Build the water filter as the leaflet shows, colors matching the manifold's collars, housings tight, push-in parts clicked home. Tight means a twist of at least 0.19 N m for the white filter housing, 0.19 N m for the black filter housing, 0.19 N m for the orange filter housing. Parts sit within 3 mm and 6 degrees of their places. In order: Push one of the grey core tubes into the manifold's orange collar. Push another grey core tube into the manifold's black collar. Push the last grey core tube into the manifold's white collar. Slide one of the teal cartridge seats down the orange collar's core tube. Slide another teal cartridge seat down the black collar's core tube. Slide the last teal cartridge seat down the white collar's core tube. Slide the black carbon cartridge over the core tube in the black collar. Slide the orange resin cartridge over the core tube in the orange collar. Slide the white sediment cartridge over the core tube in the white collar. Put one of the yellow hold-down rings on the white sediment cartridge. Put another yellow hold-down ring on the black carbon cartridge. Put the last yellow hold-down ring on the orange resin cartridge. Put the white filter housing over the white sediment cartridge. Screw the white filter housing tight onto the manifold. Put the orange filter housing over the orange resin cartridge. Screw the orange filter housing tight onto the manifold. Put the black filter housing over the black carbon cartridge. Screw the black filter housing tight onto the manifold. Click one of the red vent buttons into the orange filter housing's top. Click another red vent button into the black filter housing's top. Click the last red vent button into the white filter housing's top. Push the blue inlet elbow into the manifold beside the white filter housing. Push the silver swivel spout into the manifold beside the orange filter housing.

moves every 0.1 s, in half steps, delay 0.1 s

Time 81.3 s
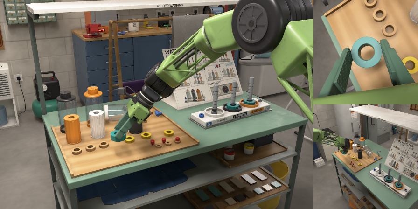C521 R467622498436576493490501599051e561516418

R588468571500528500500
R590468571502528500500
R590470571502526498500
R590468571500526498500
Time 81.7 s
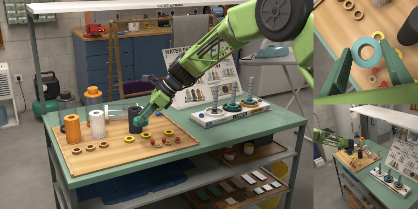C521 R484616512436576505508500600051e570512419

R588470573500526500500
R590468573500528500500
R590468571500528500500
R590468571500528500500
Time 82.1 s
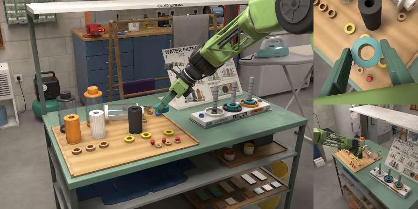C521 R506608529438577519530501595051e584508422

R590470571500526500500
R592468571502526500500
R592468571502528498500
R592470571500528498500
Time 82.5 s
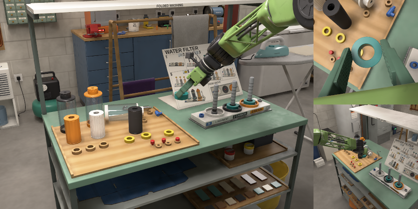C521 R523602543442576529545500589051e591507424

R592474573500528500500
R592476573500526500500
R594476570502526500500
R594484570502528500500
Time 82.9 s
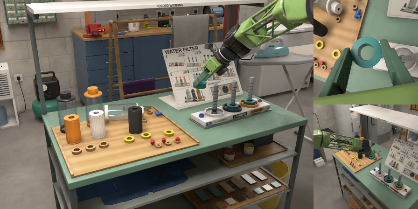C521 R546596560450577541564501577051e602508428

R590494567500526500500
R568512553500520500500
R544524534502512500500
R520518516502506500500
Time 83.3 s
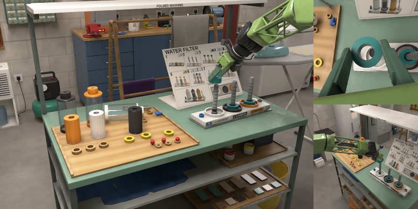C521 R560597570456577547574501567051e607512432

hold
hold
hold
hold
hold
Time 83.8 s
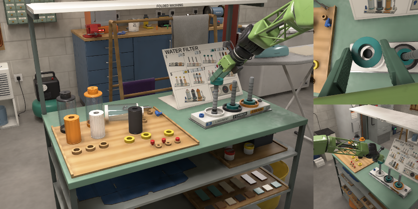C521 R561598572457576548575501566051e608513433

hold
R500500498
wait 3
R500510500
R498522500
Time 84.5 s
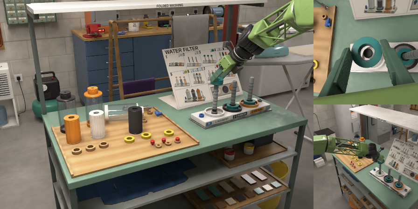C521 R561599571457577548575500566051e608513433

R498540500
R500552500
R502566500
R500574500
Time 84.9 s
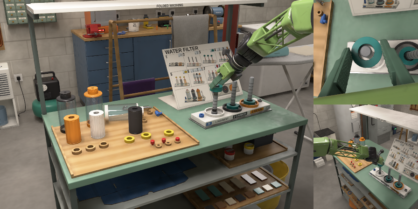C521 R561610571457576548575501566051e608516436

R500578500
R500576500
R500568500
R500552498
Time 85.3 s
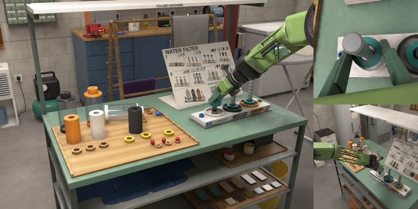C521 R561624572457576548575501566051e607521440

R500530498
hold
R500500500
hold
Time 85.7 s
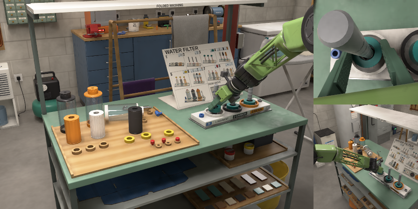C521 R561629571457576548575500566051e606524442

hold
R502504500
R502508500
R500510500
R500510500
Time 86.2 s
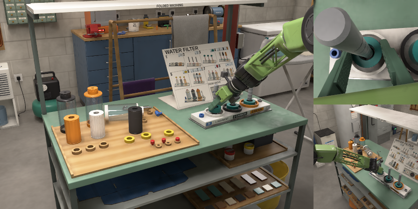C521 R561630571457576548575501566051e607525442

R500500500
hold
hold
hold
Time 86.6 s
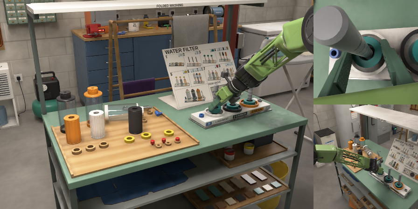C521 R561630571457576548575501566051e607525442

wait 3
R500498500
R500496500
hold
hold
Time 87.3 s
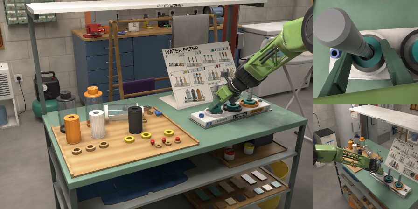C521 R561630571457576548575501566051e607524442

hold
R500502500
R498506500
R498510500
R500512500
R502510500
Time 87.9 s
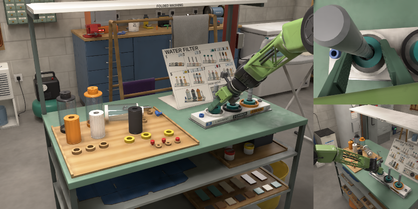C521 R561631571457577548575501566051e606525442

R500506500
hold
hold
hold
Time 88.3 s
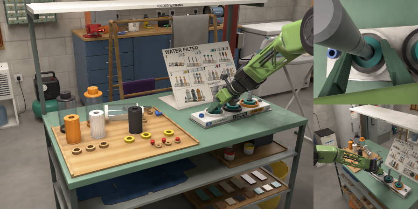C521 R561632571457577548575501566051e606526443

R500500500500500500511
hold
hold
hold
